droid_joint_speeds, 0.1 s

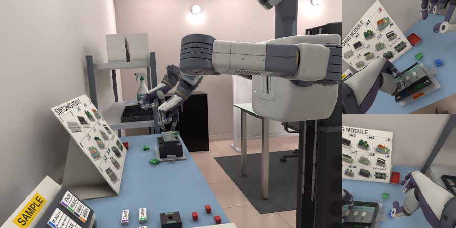R joints 112 84 -115 123 -110 44 -107, 516 -300 165, 12 48 -87, 97 -25 0, 33, tips 15 13 110, 15 80 111, 7 43 74, -9 40 66, -22 39 60. L joints 98 -4 -102 99 61 -86 107, 465 -146 111, -1 0 -100, -100 0 1, 6, tips 15 -32 125, 15 -62 125, 7 -44 74, -10 -40 66, -22 -39 59. Torso joints 637. Base. Camera 560 860 351, -11 -98 -18, -99 12 -6

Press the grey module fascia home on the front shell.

[-0.01, 0.03, -0.01, -0.04, 0.09, -0.04, -0.08, 0.65, 0.000, 0.000, 0.000, 0.000, 0.000, 0.000, 0.000, 0.000, 0.000, 0.000, 0.000, 0.000, 0.000, 0.000, 0.000, -0.01, -0.06, -0.01, -0.07, 0.00, -0.01, -0.01, 0.94, 0.000, 0.000, 0.000, 0.000, 0.000, 0.000, 0.000, 0.000, 0.000, 0.000, 0.000, 0.000, 0.000, 0.000, 0.000, -0.001, 0.000, 0.000, 0.00]
